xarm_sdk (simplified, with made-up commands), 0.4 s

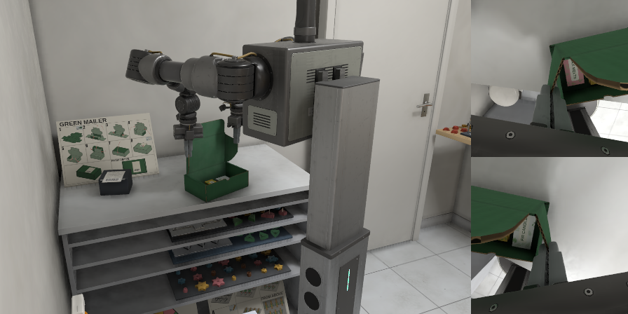R 524 -142 190, 7 1 -100, 42 -91 2, 2. L 525 115 188, 7 -1 -100, -42 -90 -2, 2. Base. Camera -750 969 728, 71 -62 -34, -66 -75 -1
right.set_servo_cartesian([524.4, -141.9, 189.5, 178.6, -4.1, 24.9])
right.set_gripper_position(14)
left.set_servo_cartesian([524.7, 114.9, 188.5, -178.6, -3.9, -25.3])
left.set_gripper_position(14)
base.move(0.0, 0.0, 0.0)

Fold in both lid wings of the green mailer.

right.set_servo_cartesian([503.5, -119.4, 178.0, 180.2, -10.3, 1.6])
right.set_gripper_position(1)
left.set_servo_cartesian([504.2, 92.8, 177.6, -179.7, -9.9, -2.0])
left.set_gripper_position(0)
